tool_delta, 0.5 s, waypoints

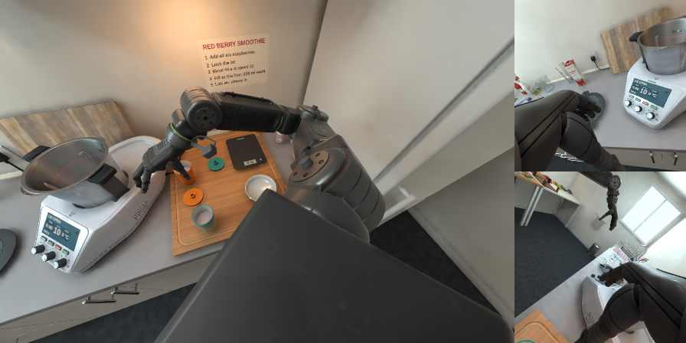R -222 355 229, -18 98 -12, -87 -21 -45, 81, tips 13 -10 103, 20 89 104, 5 90 105, -8 34 56, -18 32 51. L -634 340 -90, 19 97 16, 75 -4 -66, 78, tips 12 6 105, 17 -85 105, 3 -85 105, -11 -85 102, -24 -85 87. Base. Head -57 54. Camera 692, 0 81 59, 100 0 0

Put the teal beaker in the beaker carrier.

R516471496505499491499t500500500i500500500m500500500r500500501l500500501 L500500500500500500499t500500500i500500500m500500500r500500500l500500500 B500500500
